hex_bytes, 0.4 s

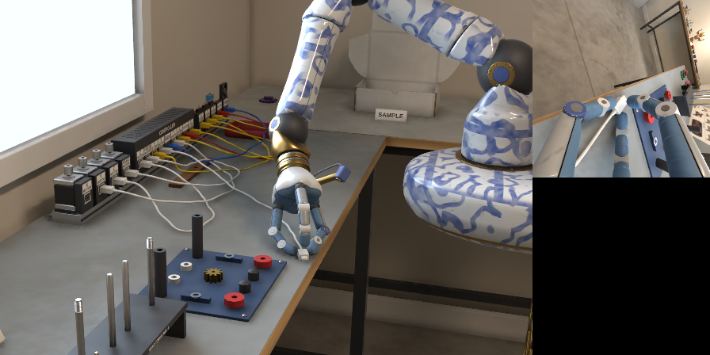R 71 508 1218, 9 57 -81, -83 -41 -38, 19, tips 0 -16 146, 16 9 146, -15 10 146. Base. Camera 527, 1 31 95, 100 -2 0

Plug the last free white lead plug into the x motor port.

7F97F7805800800800FD78008517CC78F7BF7BD8757B67B4800800800
